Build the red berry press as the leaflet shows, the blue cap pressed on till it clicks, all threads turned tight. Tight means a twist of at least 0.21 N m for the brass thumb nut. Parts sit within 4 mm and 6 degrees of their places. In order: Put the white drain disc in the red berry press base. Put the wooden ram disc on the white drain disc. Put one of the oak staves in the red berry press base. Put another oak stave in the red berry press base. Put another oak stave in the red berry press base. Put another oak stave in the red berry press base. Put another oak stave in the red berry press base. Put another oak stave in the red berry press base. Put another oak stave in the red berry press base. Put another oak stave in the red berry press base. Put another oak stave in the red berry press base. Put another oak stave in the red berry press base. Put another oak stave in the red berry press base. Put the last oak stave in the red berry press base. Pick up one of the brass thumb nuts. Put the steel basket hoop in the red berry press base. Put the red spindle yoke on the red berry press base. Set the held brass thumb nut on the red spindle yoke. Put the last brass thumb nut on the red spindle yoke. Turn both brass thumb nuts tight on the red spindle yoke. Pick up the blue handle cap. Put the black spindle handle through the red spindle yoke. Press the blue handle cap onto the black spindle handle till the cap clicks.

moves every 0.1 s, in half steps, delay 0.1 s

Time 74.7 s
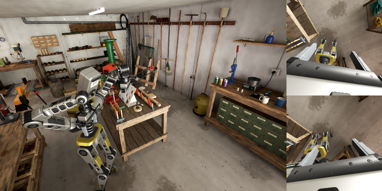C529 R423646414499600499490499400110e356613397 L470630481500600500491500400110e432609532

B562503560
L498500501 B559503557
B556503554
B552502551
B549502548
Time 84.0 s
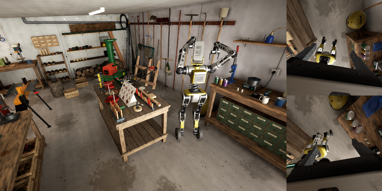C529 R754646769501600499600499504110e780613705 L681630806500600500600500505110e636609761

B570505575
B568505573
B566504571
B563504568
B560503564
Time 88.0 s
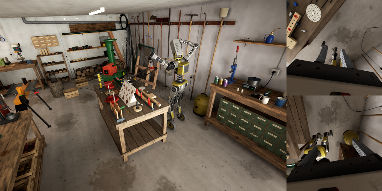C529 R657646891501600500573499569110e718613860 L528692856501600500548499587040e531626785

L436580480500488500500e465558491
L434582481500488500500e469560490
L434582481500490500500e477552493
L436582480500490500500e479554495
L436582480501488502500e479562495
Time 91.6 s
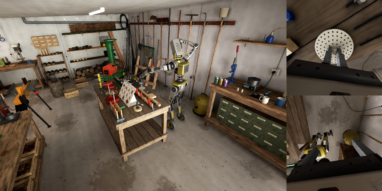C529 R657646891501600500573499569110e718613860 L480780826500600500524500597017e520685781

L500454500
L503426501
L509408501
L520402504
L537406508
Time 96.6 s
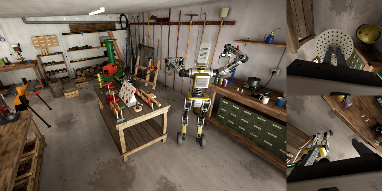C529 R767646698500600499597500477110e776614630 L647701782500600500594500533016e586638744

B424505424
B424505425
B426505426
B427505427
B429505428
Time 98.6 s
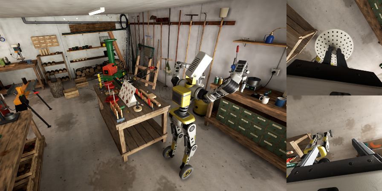C529 R689646519500600499545499411110e643614469 L675701665500600500586500449016e606638686

B481500482
R503500501 B485500486
B490500490
L501500502 B495500495
hold
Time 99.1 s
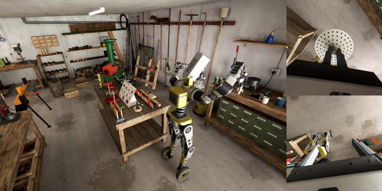C529 R681646512500600499541499409110e632613464 L673701659500600500584500445016e606638683

hold
hold
hold
hold
B498500500
B492500501
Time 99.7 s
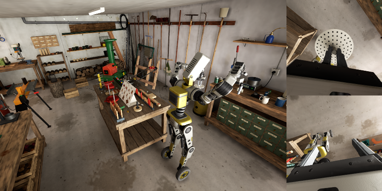C529 R681646512500600499541499409110e632613464 L673701659500600500584500445016e605638683

B484500502
B475500502
B466500503
B459500504
B452500505
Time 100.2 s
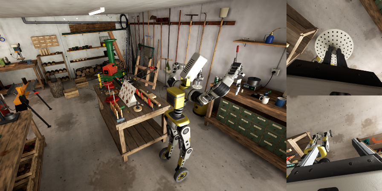C529 R673646509500600499542499409110e624613460 L664701655500600500584500446016e596638679

B446500505
B440499506
B436499506
B433500506
B430500507
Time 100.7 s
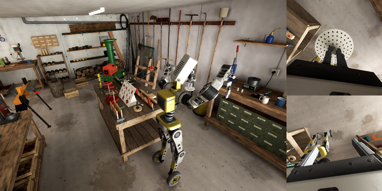C529 R644646496500600499544499410110e593613445 L631701642500600500585500448016e559638663

B429500507
B429499507
B430499507
B431499507
B434500506
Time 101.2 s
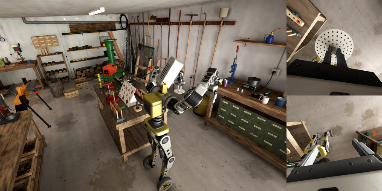C529 R611646481500600499546499411110e562613429 L595701627500600500587500450016e522638646

B438500506
B443500505
B449500505
B456500504
B463500504
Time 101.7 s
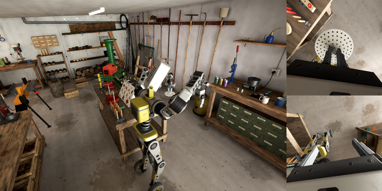C529 R584646469500600499548499412110e538613416 L565701614500600500588500452016e494638632

B471500503
B479500502
B488500501
hold
hold
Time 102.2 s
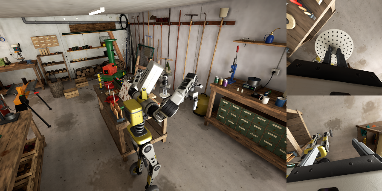C529 R574646463500600499549499413110e530613411 L554700609500600500588500453016e484638627

B500500500
B498500498
B494500495
B489500490
B484500484
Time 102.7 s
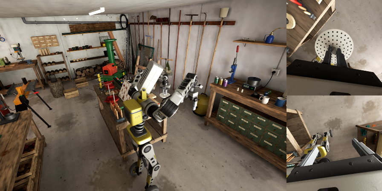C529 R573646462500600499548499412110e527613410 L554701608500600500588500452016e484638626

B479500478
L499498498 B474501474
B470501469
R497500499 B466501464
B461501460
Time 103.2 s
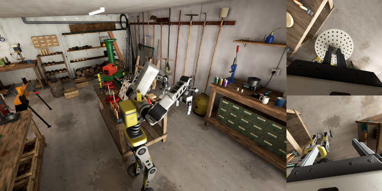C529 R556646448500600499539499408110e503613399 L552701595500600500583500444016e484638619

B457502455
B453502451
L500500500 B449503447
B445503444
R497498499 B442503440
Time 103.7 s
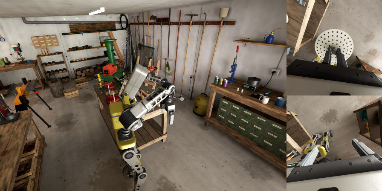C529 R527646428500600499524499403110e470613389 L545701573500600500573500431016e483638609

B439503436
B437504433
R498500501 B434505431
B431505429
L498498501 B429505426
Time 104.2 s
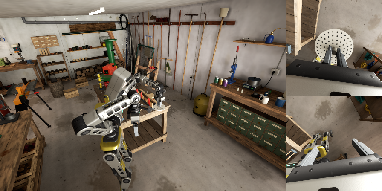C529 R476646407499600499500499400110e412614383 L529701544500600500554500416016e477638593

B428505424
B427505423
L500500500 B425505423
B424505422
B424506421
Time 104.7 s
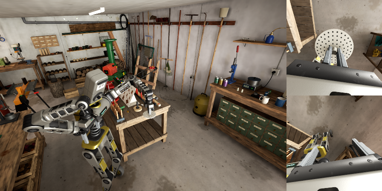C529 R405646399499600500470499405110e330614398 L498701512500600500526500403016e462638574

L501500502 B425506421
B425506421
B425505422
B426505423
B427505424
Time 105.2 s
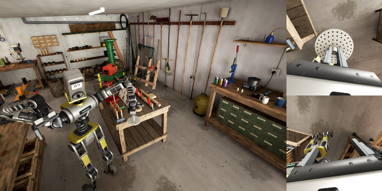C529 R339646411499600500443499418110e267614433 L461701493500600500496500400016e445638563

B429505426
B431505428
B433504430
B436504432
B438504435
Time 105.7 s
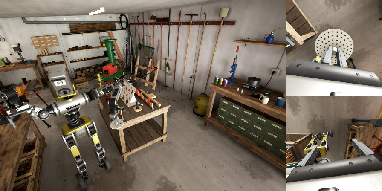C529 R284646440499600500423499436110e221614479 L424701486500600500470500405016e427638557

B441503439
B444503442
B448503446
B452502450
L503500501 B456501454
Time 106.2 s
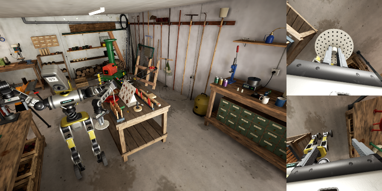C529 R250646470499600500412499453110e198614515 L395701487500600500451500413016e415638556

B460501458
B464502463
R504500499 B469501468
B474501472
B478500477
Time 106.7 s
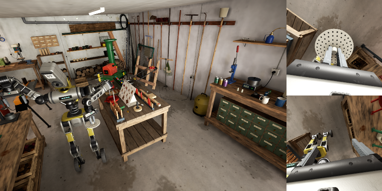C529 R228646497499600500406499466110e184614549 L375700492500600500439500421016e405638557

B483500482
L503500501 B488500487
R501500497 B493500493
hold
hold
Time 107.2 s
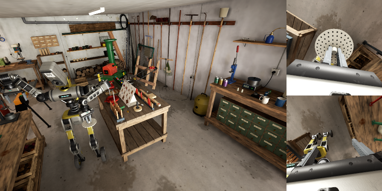C529 R221646508499600500404499472110e180613563 L367701495500600500434500425016e401638558

hold
hold
hold
B499500500
B492500502
B480500505
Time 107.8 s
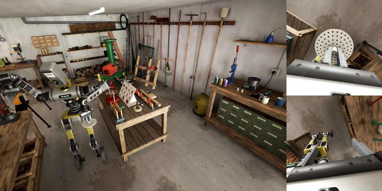C529 R221646508499600500404499472110e180613563 L367701495500600500434500425016e401638558

B467500508
B456500511
B447499513
B440499514
B436499515
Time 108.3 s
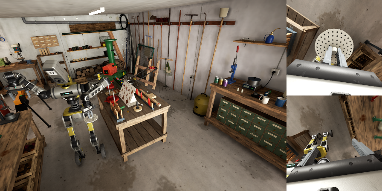C529 R218646526499600501405499469110e174613582 L364701519500600500437500422016e394638587

B435499516
B436499516
B439499515
B445499513
B453500511
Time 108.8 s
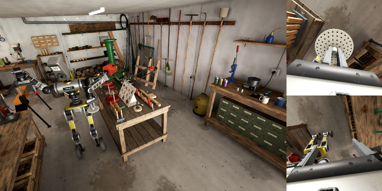C529 R211646555499600500407499463110e164613608 L357701556500600500441500419016e384638625

B463500509
B475500507
B487500504
B497500503
B501500506
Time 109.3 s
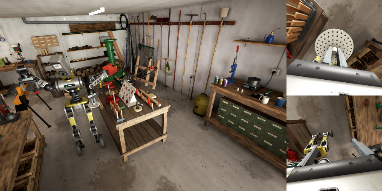C529 R207646568499600500408499461110e160613617 L354700572500600499444499417016e380638639

B501500512
B500500519
B499500526
R502500499 L501500502 B499500532
B500500538
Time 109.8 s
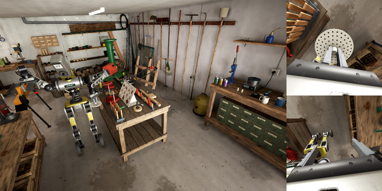C529 R213646564499600500411499455110e163613609 L359701578500600500449500414016e381638649

B500500544
B500500549
B500500554
B500500559
L503500501 B500500564
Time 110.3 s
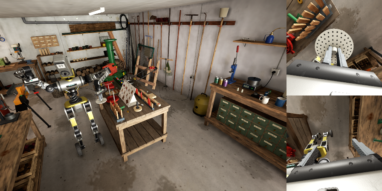C529 R228646558499600500419499441110e171613596 L370701595500600500463500407016e380638666

B500500569
B500500572
R502500499 B500500575
B500500578
B500500581
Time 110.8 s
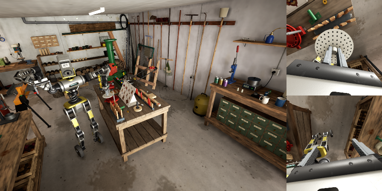C529 R254646553499600500437499423110e189613575 L381701626500600500488500401016e373639697

B500500583
B500500585
B500500586
B500500586
B500500586
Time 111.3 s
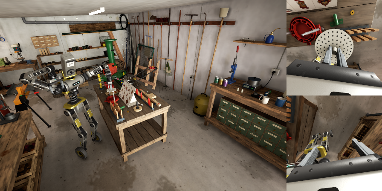C529 R285646556499600500464499407110e217613557 L384701665500600500519500402016e354639730

B500500586
B500500585
B500500583
B500500582
B500500579
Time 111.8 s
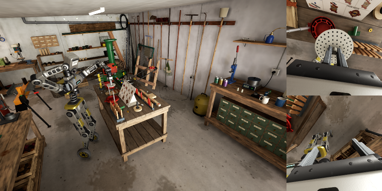C529 R317646571499600499498499400110e256613548 L373701707500600500552500415016e319639760

B500500576
B500500573
B500500570
B500500566
B500500561
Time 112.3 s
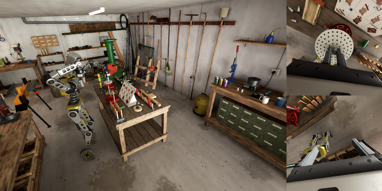C529 R338646590499600499525499403110e284613551 L354701736500600500573500432016e288639772

B500500556
R499500498 B500500551
B500500545
B500500540
L501498497 B500500534
